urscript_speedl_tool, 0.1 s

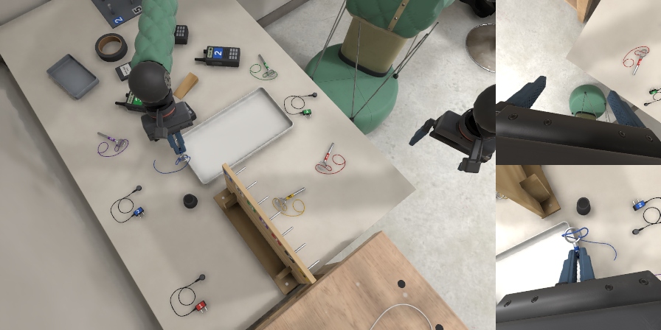R -184 800 335, 15 92 -36, -92 0 -39, 7. L 443 714 286, 0 100 0, -85 0 53, 110. Camera 916, 0 94 34, 100 0 0

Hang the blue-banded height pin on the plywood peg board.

speedl(in_tool([0.048, -0.115, 0.014, -0.30, 0.31, 0.56]), a=5) # right
rq_move(255) # right
speedl(in_tool([0.001, -0.001, 0.000, 0.00, 0.00, 0.00]), a=5) # left
rq_move(0) # left
